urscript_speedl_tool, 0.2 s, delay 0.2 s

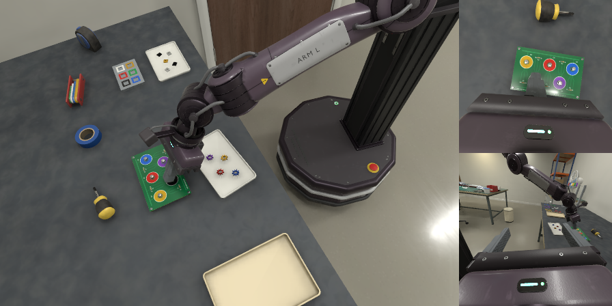R -74 452 774, 45 7 -89, -87 -20 -46, 110. L -182 614 321, -44 86 -25, -49 0 87, 0. Camera 646, -6 85 52, 100 7 0

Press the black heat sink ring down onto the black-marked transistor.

speedl(in_tool([-0.002, 0.003, -0.001, 0.00, 0.00, 0.00]), a=5) # right
rq_move(0) # right
speedl(in_tool([0.041, 0.001, -0.072, -0.03, -0.03, -0.02]), a=5) # left
rq_move(162) # left
